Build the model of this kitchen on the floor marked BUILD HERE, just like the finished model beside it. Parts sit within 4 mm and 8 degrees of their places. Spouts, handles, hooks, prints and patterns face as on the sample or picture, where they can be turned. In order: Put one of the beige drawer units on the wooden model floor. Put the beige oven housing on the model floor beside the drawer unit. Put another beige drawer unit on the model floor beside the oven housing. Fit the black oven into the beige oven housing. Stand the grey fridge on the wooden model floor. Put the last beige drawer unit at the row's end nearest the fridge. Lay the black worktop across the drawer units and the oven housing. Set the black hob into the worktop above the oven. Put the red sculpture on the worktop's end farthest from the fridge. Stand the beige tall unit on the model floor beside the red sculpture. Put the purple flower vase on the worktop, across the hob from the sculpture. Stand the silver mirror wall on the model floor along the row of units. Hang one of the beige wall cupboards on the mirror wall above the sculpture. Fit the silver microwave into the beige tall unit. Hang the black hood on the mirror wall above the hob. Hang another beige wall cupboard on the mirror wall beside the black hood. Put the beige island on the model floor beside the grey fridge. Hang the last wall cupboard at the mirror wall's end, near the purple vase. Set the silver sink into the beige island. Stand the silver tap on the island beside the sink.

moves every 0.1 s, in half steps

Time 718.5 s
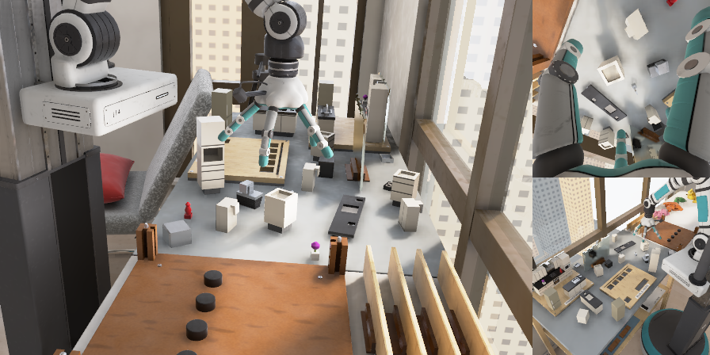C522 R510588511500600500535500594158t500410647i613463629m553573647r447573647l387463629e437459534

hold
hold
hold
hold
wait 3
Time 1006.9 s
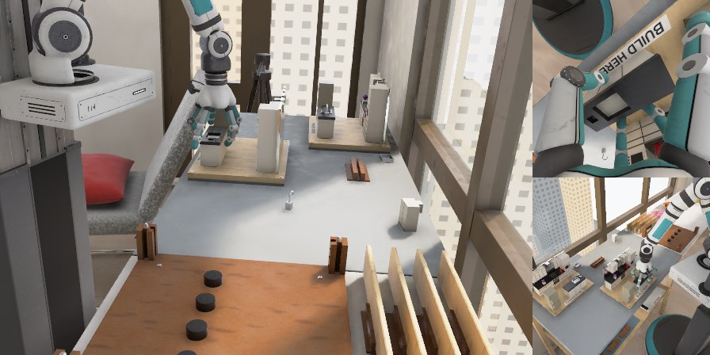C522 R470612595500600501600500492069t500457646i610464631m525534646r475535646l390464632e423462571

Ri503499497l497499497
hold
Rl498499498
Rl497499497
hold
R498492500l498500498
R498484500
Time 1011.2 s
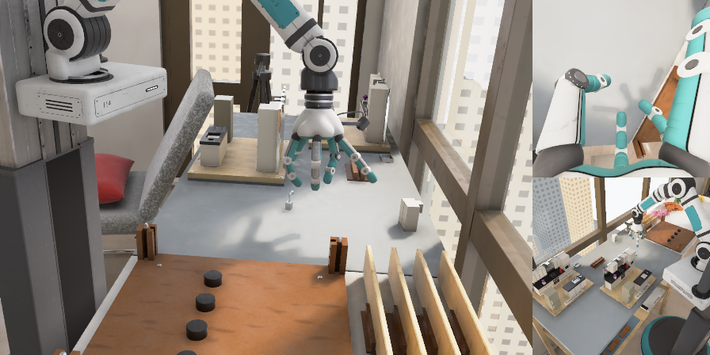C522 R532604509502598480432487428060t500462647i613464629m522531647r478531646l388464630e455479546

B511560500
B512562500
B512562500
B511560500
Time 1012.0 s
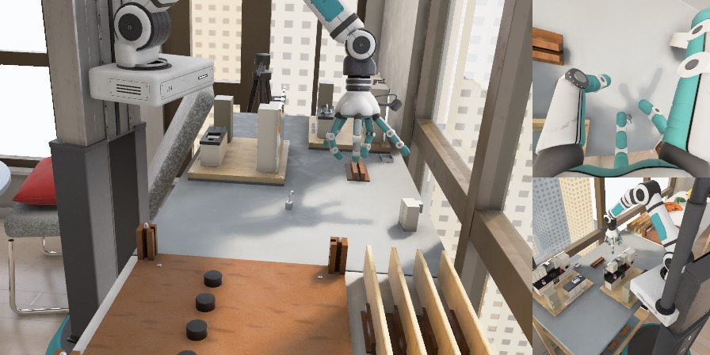C522 R558604552502598480432486428060t500462647i613464629m522531647r478531646l388464630e481479588

B503516499
hold
hold
hold
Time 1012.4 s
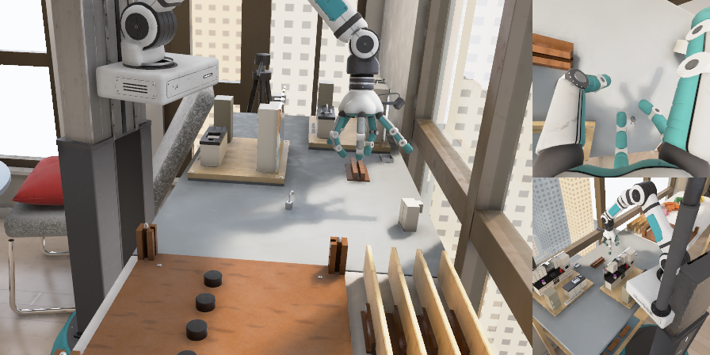C522 R560604554502598480432487428060t500462647i613464629m522531647r478531646l388464630e483479591

hold
hold
hold
hold
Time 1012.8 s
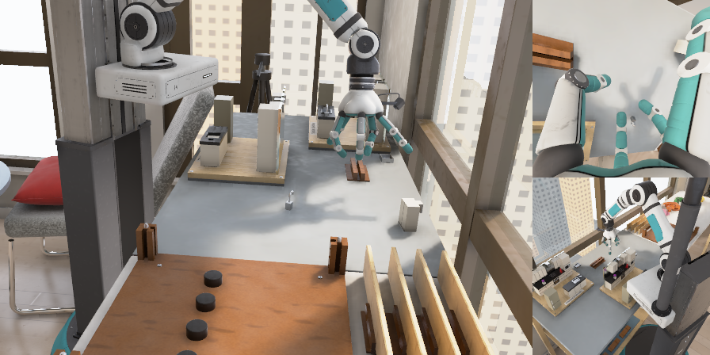C522 R560604554502598480432487428060t500462647i613464629m522531647r478531646l388464630e483479591

hold
hold
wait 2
R502498492500504500500
R509498482499510498500
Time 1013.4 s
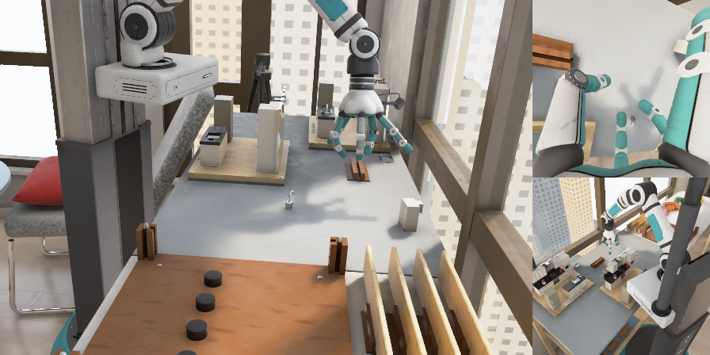C522 R560604554502598480431486429060t500462647i613464629m522531647r478531646l388464630e483479591

R517498463499518496500
R525500449499524494500
R535500432498532493500
R542500422496540491500
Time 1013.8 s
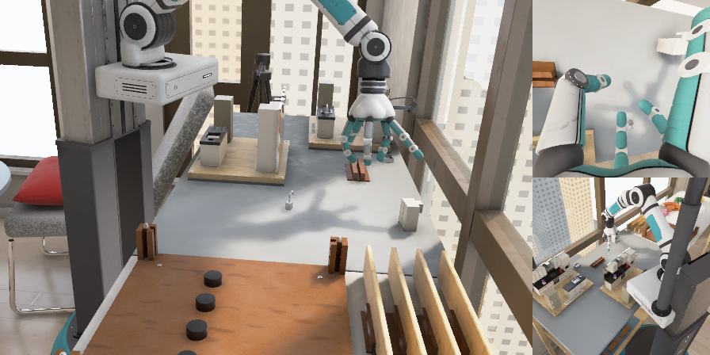C522 R566605543502598478419489442060t500462647i613464629m522531647r478531646l388464630e487485586

R545504416497542489500
R545506416495542488500
R545508418495542488500
R542510422497540489500
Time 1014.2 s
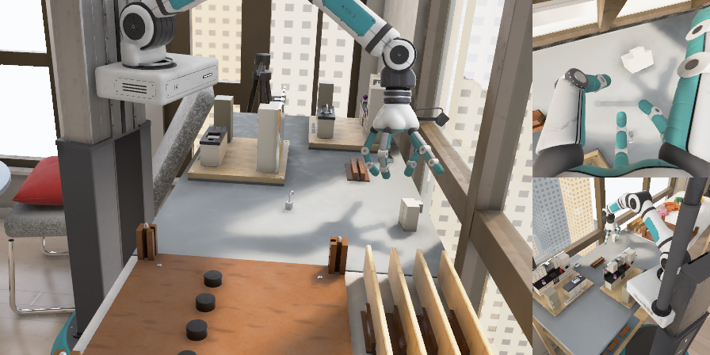C522 R577606525502597475404494472060t500462647i613464629m522531647r478531646l388464630e493498578

R536510429497534489500
R530510444496528491500
R516512467497516495500
R505514489499506498500
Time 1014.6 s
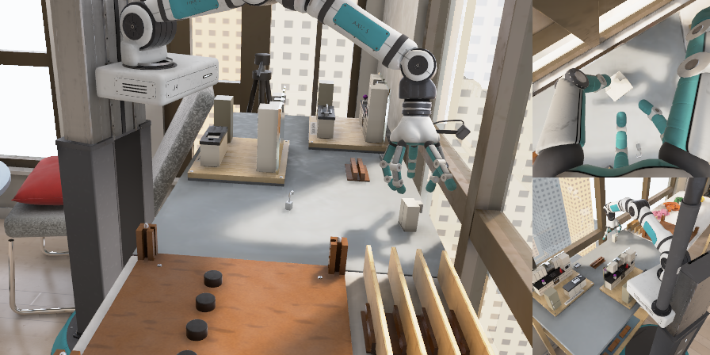C522 R583609513501596473400499492060t500462647i613464629m522531647r478531646l388464630e497511573

R500508498
hold
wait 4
R498498501
hold
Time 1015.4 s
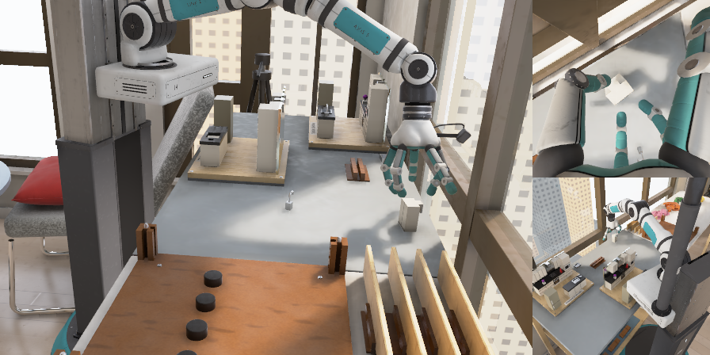C522 R584610513502596473400500493060t500462647i613464629m522531647r478531646l388464630e498512573

hold
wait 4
R496506501
R496516501
R498530501500502500500
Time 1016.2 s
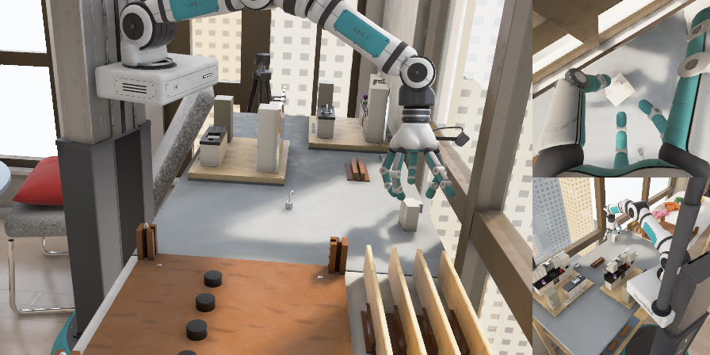C522 R583613513502596473400500493060t500462647i613464629m522531647r478531646l388464630e498513573

R500536502500504500500t500502500m499498500r500499500
R498534501t500505500m497496500r502496500
R498520501t500503499i499500501m498497499r501498500l500500499
R496508501t500501500i500499500m499499500r500499500l499500499
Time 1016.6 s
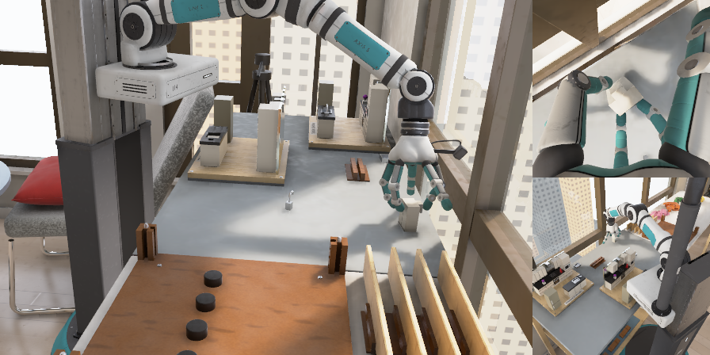C522 R584620513501596473400500495053t500466646i613463629m520528647r479528646l389464631e499517572

Rt500501500i500499500m499499500r501499500
R498498500t500503499i499500501m498497499r501498499l498499498
Rt500501500i500501500m499499500r501499500l497499497
Rt500503500m498497500r502497500
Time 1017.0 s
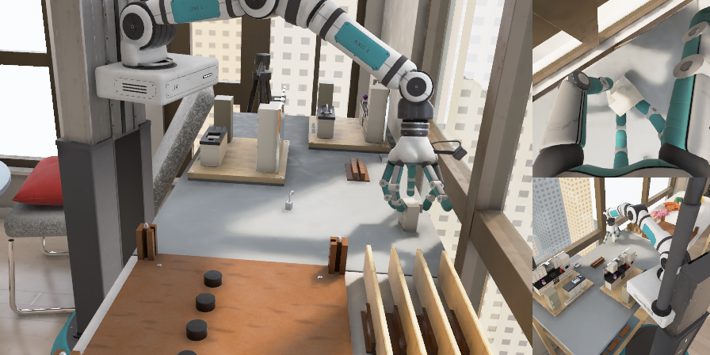C522 R584620513501596473400500495050t500467646i612464630m519526646r480527646l390464632e499517572

Rt500505501m498497501r504495501
Rt500504500m497496500r502497500
Rt500504500m497496500r503496500
Ri503499497m499498500
Rt500503499i502499498m498497499r502497499l498499498
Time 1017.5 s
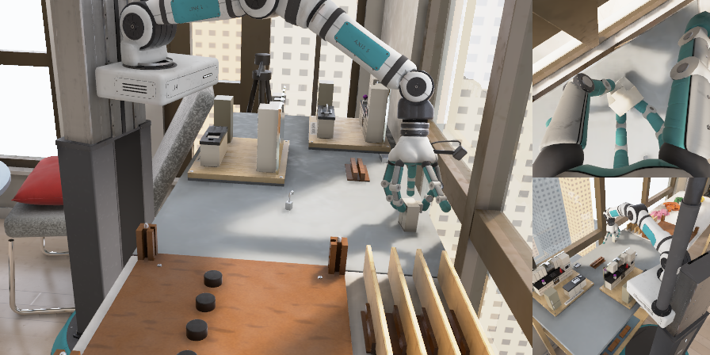C522 R584620513501596473400500495041t500471647i610465632m517523647r483523647l390464632e499517572

Rt500505498i499500501m497496498r503496498l502501501
R498496500i496501503l504501504
R498488500t500506498i495501504m497495498l505502505
R496480499i495501504l504501503
